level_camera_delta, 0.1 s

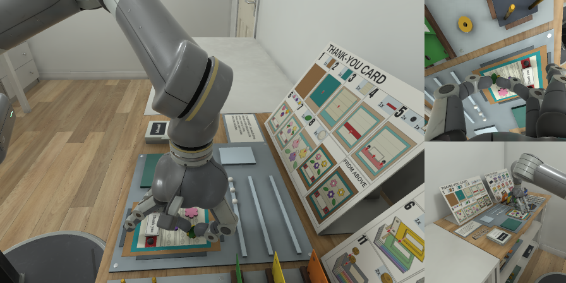R -29 402 293, -3 100 1, -95 -3 32, 6, tips 0 -18 158, 30 109 169, 0 11 160, -30 109 169. Base. Camera 436, 1 57 82, 100 -2 0

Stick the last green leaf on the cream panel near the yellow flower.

R466508504500512502494t500502499i500500500m500496498r500499500 B500500500
